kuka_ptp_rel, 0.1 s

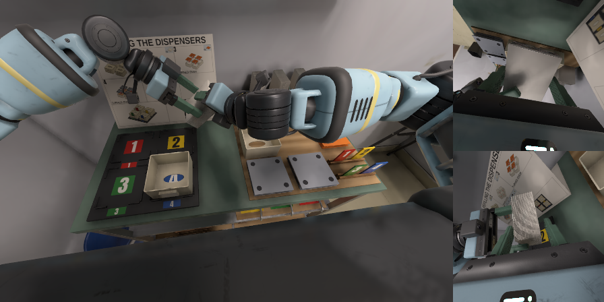R joints 117 34 -91 127 -152 66 131, 529 -11 1040, 77 45 -45, 0 -70 -71, 62. L joints 113 32 -77 89 113 -65 142, 552 25 1034, -1 -70 -71, 100 -1 0, 88. Torso joints 407. Base. Head -8 55. Camera 185 -10 1302, 57 -8 -82, -14 -99 0

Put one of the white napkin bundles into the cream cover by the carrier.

R: PTP_REL {A1 0.88, A2 1.79, A3 0.65, A4 3.57, A5 1.55, A6 2.24, A7 0.72}
L: PTP_REL {A1 -0.32, A2 0.03, A3 -0.11, A4 -0.01, A5 -0.05, A6 0.15, A7 -0.15}
L: GRIP(78.0)
SET_torso({t1 1.6})
